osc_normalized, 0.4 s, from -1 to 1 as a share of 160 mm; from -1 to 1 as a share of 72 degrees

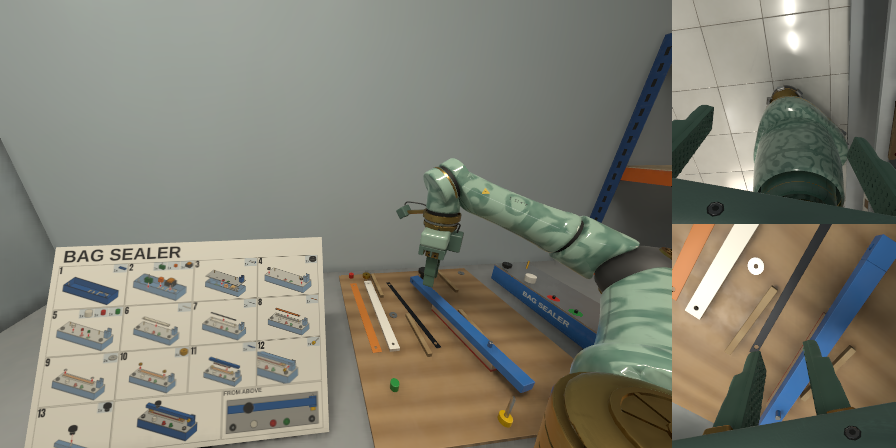R 369 -524 139, 1 -1 -100, 19 -98 1, 32. L 330 350 63, -7 -1 -100, 49 -87 -3, 110. Base. Head -46 20. Camera 221 -67 423, 65 -67 -35, -72 -70 0

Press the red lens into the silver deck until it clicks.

[0.580, 0.001, -0.005, 0.000, 0.004, -0.163, 0.42, 0.000, 0.000, 0.000, 0.000, 0.000, 0.000, -1.00, 0.000, 0.000, 0.000, 0.000, 0.000]
